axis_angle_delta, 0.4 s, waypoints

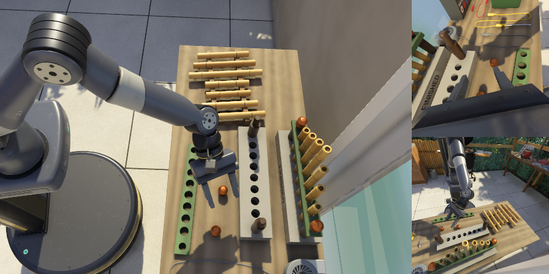R 610 -218 90, 19 -69 -70, -96 -26 0, 60. Base. Camera 508 -436 903, 9 44 -89, 99 -15 3

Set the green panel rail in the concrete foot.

position: -7.8 7.8 -3.7; rotation: 0.01 0.01 -1.00 28.9; gripper: 6.2
base: 0.0 0.0 0.0
